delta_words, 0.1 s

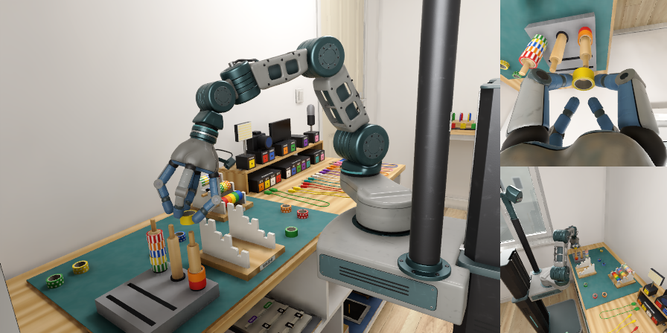R -169 275 696, -34 88 -32, 4 -33 -94, 43, tips 0 -37 157, 36 0 157, 0 25 154, -24 0 154. Base. Camera 1294, -2 26 97, 100 7 0

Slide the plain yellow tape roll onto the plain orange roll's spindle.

R right 2 down 8 near 5 ccw 1 close 15t500506498i490500497m500500500r500500500 B500500500
